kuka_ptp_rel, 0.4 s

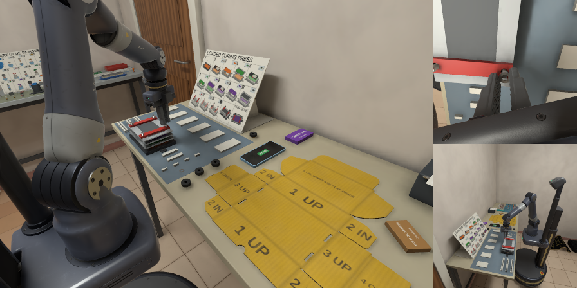R joints -41 28 89 0 63 -71, 383 284 95, 0 0 -100, 93 38 0, 15. Torso joints 455. Base. Camera 94 -477 445, 48 71 -51, 80 -59 -7

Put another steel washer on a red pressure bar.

PTP_REL {A1 -0.03, A2 0.48, A3 0.48, A4 0.00, A5 -0.96, A6 0.04}
GRIP(9.8)
